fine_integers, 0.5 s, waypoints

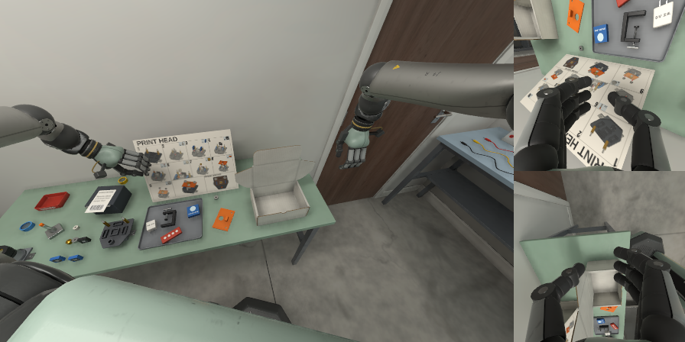R 670 -215 263, 0 0 -100, -93 -38 0, 44, tips 0 -32 145, 23 30 147, 0 30 147, -23 30 147. L 489 544 228, 28 -48 -83, -27 79 -55, 25, tips 0 22 145, 23 -20 147, 0 -20 147, -23 -20 147. Base. Camera 133 18 720, 66 13 -74, 20 -98 0
66980,-21504,26343,-26052,17478,-1,4368,0,-3163,14502,2303,2974,14664,0,2974,14664,-2303,2975,14664,48892,54384,22844,-5149,27817,-8102,2451,0,2206,14505,2303,-2016,14670,0,-2016,14670,-2303,-2015,14671,0,0,0

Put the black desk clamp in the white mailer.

66787,-21688,26388,-26049,17476,-2,4416,0,-3184,14510,2303,3012,14671,0,3012,14671,-2303,3012,14671,41721,44972,7391,-6394,30693,60,2482,0,2197,14513,2303,-2042,14595,0,-2042,14595,-2303,-2042,14595,11,-1,-5
